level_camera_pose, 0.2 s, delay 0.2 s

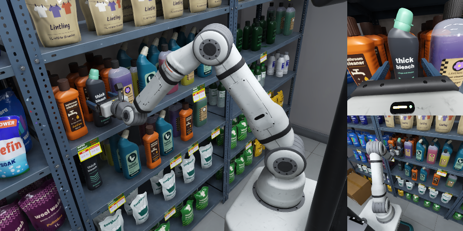R -324 451 976, -72 1 70, 70 -1 72, 89. Base. Camera 921, -3 49 87, 100 6 0
R419613494428501570570499572089 B500500500

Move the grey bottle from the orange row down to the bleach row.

R416613497428500570570499572089
